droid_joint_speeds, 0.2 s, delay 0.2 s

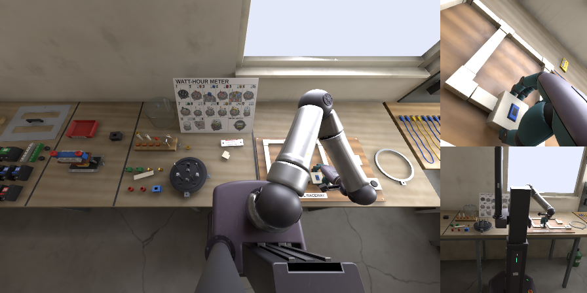R joints 28 84 -63 118 118 95 -150, 223 -325 884, 1 -2 -100, 100 0 1, 50, tips 14 13 124, 24 78 125, 6 78 125, -10 43 56, -22 41 51. Torso joints 792. Base. Head 0 63. Camera 3 154 1657, 45 0 -89, 0 -100 0

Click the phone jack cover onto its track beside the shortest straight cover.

[-0.04, -0.11, -0.17, 0.03, -0.21, 0.10, -0.02, 0.31, 0.004, -0.052, -0.005, 0.000, 0.046, 0.000, 0.000, 0.046, 0.001, 0.000, -0.006, 0.011, 0.000, 0.000, 0.000, 0.003, 0.000, 0.000, 0.00, 0.00, 0.00]
